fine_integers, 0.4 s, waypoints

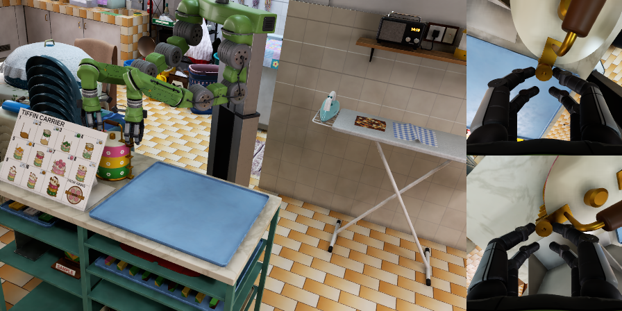R 651 22 1005, 0 0 -100, -2 100 0, 24, tips 19 -21 147, 18 20 147, -18 16 147, -18 -16 147. L 529 178 1004, 0 0 -100, -63 -78 0, 25, tips 18 19 147, 18 -21 147, -18 -16 146, -18 16 147. Base. Camera 1157 1604 1761, -56 -69 -46, -81 58 11
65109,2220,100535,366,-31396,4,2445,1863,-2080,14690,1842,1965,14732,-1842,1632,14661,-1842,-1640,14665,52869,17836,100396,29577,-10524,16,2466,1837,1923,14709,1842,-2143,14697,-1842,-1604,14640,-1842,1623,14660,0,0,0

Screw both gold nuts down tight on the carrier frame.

64784,1149,100484,-9274,-30034,60,642,1849,-365,14066,1842,-165,13810,-1842,-493,13707,-1842,432,13759,53870,18481,100393,24816,-19189,-28,597,1837,308,14000,1842,131,13771,-1842,367,13735,-1842,-340,13756,15,-4,5
